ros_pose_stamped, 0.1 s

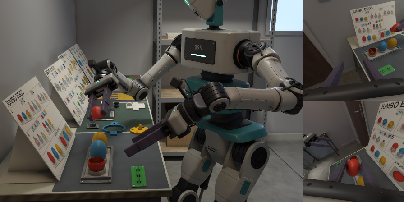R 616 31 968, 45 74 -50, 57 -67 -48, 51. L 648 368 967, 61 -54 -58, -67 -75 0, 72. Base. Camera 1081 1181 1325, -50 -83 -24, -86 51 1
right_pose: {position: {x: 0.6162, y: 0.0306, z: 0.9680}, orientation: {x: -0.846, y: -0.189, z: -0.343, w: 0.361}}
right_gripper: {position: 0.0511}
left_pose: {position: {x: 0.6484, y: 0.3678, z: 0.9669}, orientation: {x: 0.829, y: -0.317, z: 0.430, w: 0.164}}
left_gripper: {position: 0.0719}
base: {forward: 0.0000, left: 0.0000, turn_left: 0.000}

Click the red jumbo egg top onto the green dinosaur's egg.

right_pose: {position: {x: 0.6363, y: 0.0786, z: 0.9606}, orientation: {x: -0.849, y: -0.233, z: -0.354, w: 0.316}}
right_gripper: {position: 0.0471}
left_pose: {position: {x: 0.6484, y: 0.3678, z: 0.9672}, orientation: {x: 0.829, y: -0.317, z: 0.430, w: 0.165}}
